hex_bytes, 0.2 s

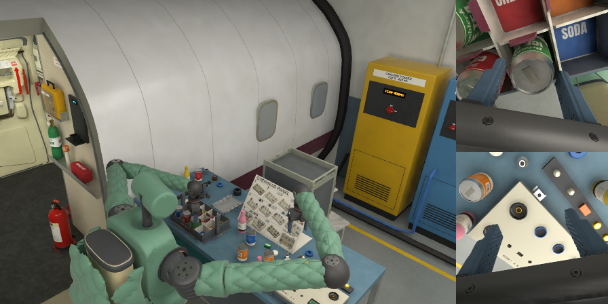R 384 1206 1521, 0 100 0, 97 0 26, 76. L -155 1357 1785, 0 100 0, 26 0 -97, 60. Base. Camera 1447, 1 46 89, 100 -3 0

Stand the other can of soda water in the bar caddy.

8047F87FB8008008004EF8898BF693800800800736800800800
